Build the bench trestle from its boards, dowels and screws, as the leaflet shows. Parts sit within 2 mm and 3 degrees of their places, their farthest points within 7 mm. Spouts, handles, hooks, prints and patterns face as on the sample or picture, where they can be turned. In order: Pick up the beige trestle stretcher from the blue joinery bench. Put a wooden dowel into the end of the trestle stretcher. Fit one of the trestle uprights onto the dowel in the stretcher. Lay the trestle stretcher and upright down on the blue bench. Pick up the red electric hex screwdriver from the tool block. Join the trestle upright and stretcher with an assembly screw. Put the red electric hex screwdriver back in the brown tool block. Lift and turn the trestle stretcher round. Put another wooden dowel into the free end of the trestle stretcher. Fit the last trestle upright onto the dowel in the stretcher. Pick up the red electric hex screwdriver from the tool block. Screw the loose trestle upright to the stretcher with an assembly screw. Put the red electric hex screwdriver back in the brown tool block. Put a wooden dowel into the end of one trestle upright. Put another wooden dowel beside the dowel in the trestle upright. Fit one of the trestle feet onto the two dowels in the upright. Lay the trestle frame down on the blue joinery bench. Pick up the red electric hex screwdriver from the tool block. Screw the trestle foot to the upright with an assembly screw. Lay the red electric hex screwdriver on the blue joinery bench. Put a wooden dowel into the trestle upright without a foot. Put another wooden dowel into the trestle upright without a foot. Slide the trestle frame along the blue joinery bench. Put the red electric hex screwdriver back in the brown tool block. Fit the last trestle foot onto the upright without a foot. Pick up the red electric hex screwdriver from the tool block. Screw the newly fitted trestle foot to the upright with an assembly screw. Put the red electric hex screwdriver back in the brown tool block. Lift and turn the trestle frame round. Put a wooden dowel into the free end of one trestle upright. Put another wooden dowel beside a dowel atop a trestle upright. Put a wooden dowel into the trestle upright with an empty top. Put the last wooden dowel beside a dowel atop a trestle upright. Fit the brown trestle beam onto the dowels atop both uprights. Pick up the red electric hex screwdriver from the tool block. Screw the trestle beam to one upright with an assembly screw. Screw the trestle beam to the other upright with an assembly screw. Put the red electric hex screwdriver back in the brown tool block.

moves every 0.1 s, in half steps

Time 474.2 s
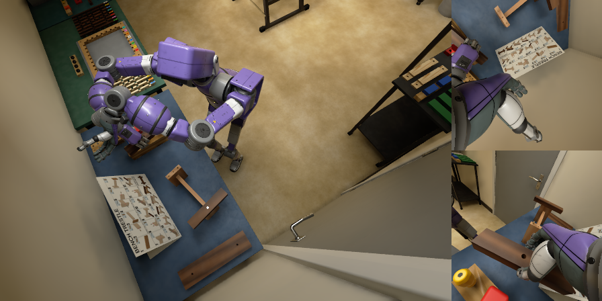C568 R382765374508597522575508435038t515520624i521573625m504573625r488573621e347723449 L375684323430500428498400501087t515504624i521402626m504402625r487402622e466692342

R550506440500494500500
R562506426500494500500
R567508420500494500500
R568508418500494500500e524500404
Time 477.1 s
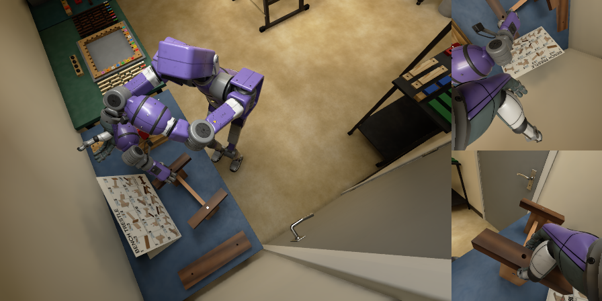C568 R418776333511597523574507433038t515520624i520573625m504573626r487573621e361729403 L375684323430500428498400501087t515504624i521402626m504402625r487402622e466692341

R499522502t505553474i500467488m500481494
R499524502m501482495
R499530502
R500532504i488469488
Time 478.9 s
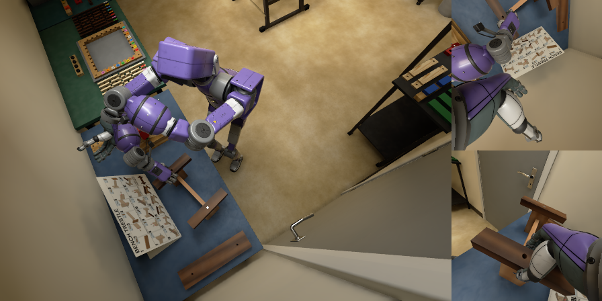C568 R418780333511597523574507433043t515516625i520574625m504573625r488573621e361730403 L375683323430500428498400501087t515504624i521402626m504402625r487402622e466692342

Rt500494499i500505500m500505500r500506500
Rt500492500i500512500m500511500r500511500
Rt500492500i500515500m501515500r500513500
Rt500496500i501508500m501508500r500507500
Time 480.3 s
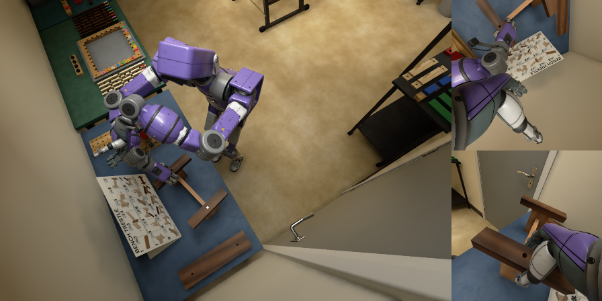C568 R417780333511597523574508433063t515508624i521585625m504586626r487586621e361730403 L387691318429502430499400498090t515506624i521400626m504400625r487400622e478698332

L578570469514504499500
L579574472517504498500
L578578473517504498500
L577578478515504497500
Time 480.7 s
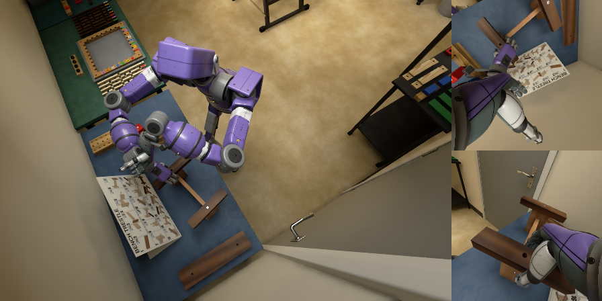C568 R417780333511597523574508433063t515508624i521585625m504586626r487586621e361730403 L403707312427510433498401487090t515506624i521400626m504400625r487400622e495711324

L573578482515504497500
R500500500 L573578487513504498500
L574582489511502497500
L572584493510502498500
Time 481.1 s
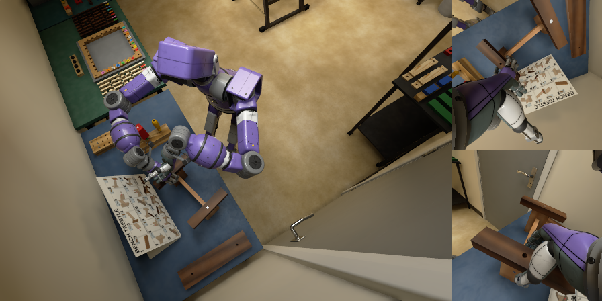C568 R417780333511597523574508433063t515508624i521585625m504586626r487586621e361730403 L420724309425518436495403478090t515506624i521400626m504400625r487400622e514723323

L568584495507502499500
L568590500
L563592504503500499500
L557594508500498500500
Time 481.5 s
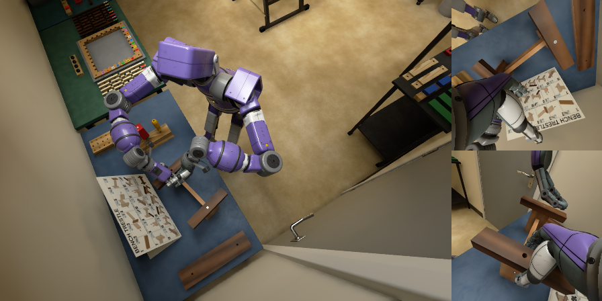C568 R417780333511597523574508433063t515508624i521585625m504586626r487586621e362730403 L434743309425520437495403475090t515506624i521400626m504400625r487400622e534733328

L553596510
L551600516496498500500
L545602517491498500500
L537606520488498501500
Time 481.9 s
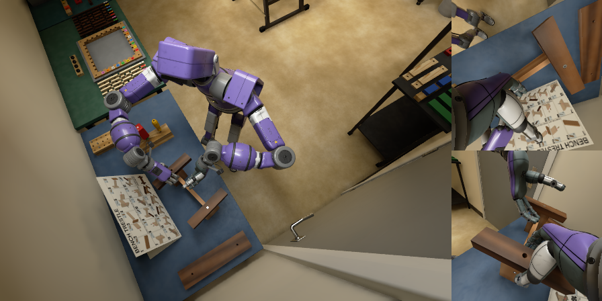C568 R417780333511597523574508433063t515508624i521585625m504586626r487586621e362730403 L445764311426517435496402479090t515506624i521400626m504400625r487400622e549740336

L530608520487496502500
L524608524486496501500
L518610525483496502500
L510602524483496502500
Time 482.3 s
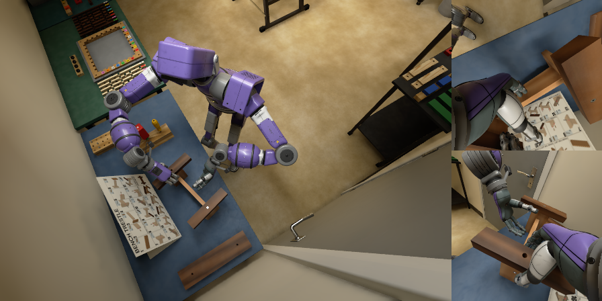C568 R417780333511597523574508433063t515508624i521585625m504586626r487586621e362730403 L450784316427510432497401488090t515506624i521400626m504400625r487400622e554750344

L506594523483494502500
L501574519486496501500
L500552513490498502500
L499528506
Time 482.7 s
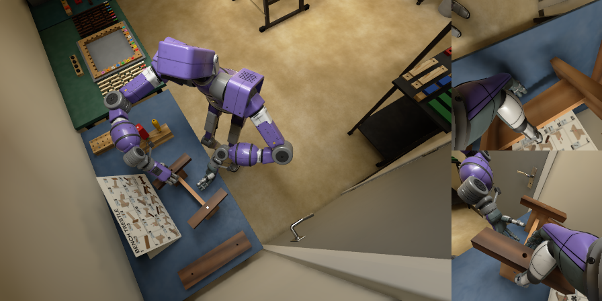C568 R417780333511597523574508433063t515508624i521585625m504586626r487586621e362730403 L451803320429501429500400499090t515506624i521400626m504400625r487400622e553761350

hold
L500500500500500500500
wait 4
L499498497
hold
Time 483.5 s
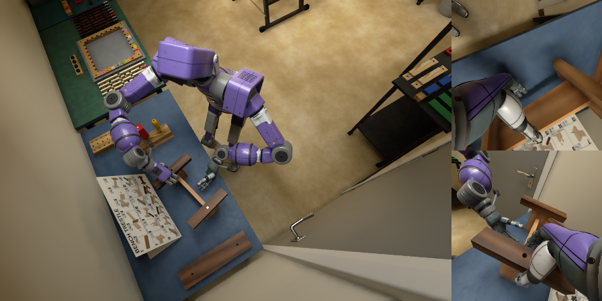C568 R417780333511597523574508433063t515508624i521585625m504586626r487586621e362730403 L451804320429500429500400500090t515506624i521400626m504400625r487400622e552761351

hold
hold
L490502488
L480502478500498500500
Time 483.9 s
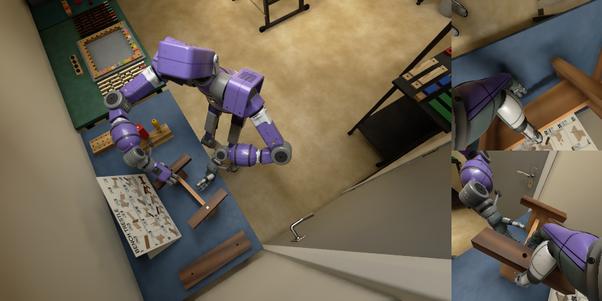C568 R417780333511597523574508433063t515508624i521585625m504586626r487586621e362730403 L450804319429500429500400500090t515506624i521400626m504400625r487400622e552762350

L473500474
L471500473
L473500474e474502484
L480500478e481500485
